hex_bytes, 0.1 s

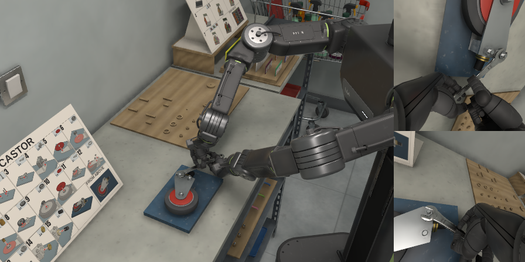R 6 881 964, 7 96 -26, -44 26 86, 3, tips 14 27 91, 15 47 92, 6 38 52, -8 36 47, -19 35 43. L 44 869 998, -50 0 86, 0 -100 0, 11, tips 12 -28 104, 20 -51 105, 5 -52 105, -9 -34 56, -18 -33 50. Base. Camera 938, 0 61 79, 100 0 0

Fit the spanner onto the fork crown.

800800800800800800FFF8008008008008008008008008008008008008008008007ED8007F7800800800D78800800800800800800800800800800800800800800800800800800
